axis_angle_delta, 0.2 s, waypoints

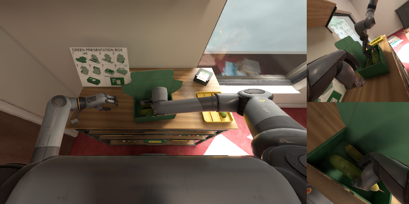R 440 -6 868, -34 -2 -94, 93 12 -34, 31, tips 16 25 123, 26 74 125, 6 71 124, -14 68 120. L 416 242 966, 20 -38 -90, -41 81 -43, 37, tips 17 -20 123, 26 -73 124, 6 -73 125, -13 -41 67. Base. Head 0 58. Camera 119 0 1490, 53 0 -85, 0 -100 0

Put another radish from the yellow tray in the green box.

right position: -0.4 0.1 -2.8; rotation: 0.81 -0.54 0.23 0.3; gripper: 1.6; thumb: 0.2 2.0 -0.6; index: -0.1 -1.0 -0.2; middle: 0.0 -0.8 -0.3; ring: 0.0 -0.2 -0.1
left position: 0.0 0.0 0.0; gripper: 3.7; thumb: 0.0 0.0 0.0; index: 0.0 0.1 0.0; middle: 0.0 0.1 0.0; ring: 0.0 0.0 0.0
base: 0.0 0.0 0.0
head: 0.1 0.0
